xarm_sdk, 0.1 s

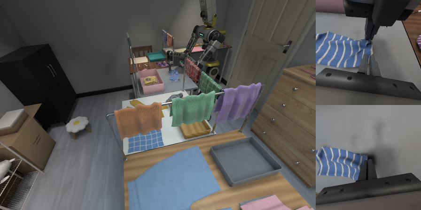R 437 -110 834, 2 8 -100, 12 -99 -8, 2. L 359 -105 831, 72 -9 -69, -19 -98 -7, 8. Base. Camera 883 1452 1583, -12 -76 -64, -98 21 -6
right.set_servo_cartesian([437.0, -109.7, 834.0, -175.3, -1.7, 6.9])
right.set_gripper_position(17)
left.set_servo_cartesian([359.4, -105.0, 830.6, -174.5, -46.4, -14.9])
left.set_gripper_position(64)
base.move(0.0, 0.0, 0.0)

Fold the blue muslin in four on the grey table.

right.set_servo_cartesian([437.0, -110.1, 833.9, -175.3, -1.7, 6.8])
right.set_gripper_position(24)
left.set_servo_cartesian([359.6, -105.7, 830.3, -175.1, -46.6, -14.4])
left.set_gripper_position(47)
base.move(0.1, 0.0, 0.0)
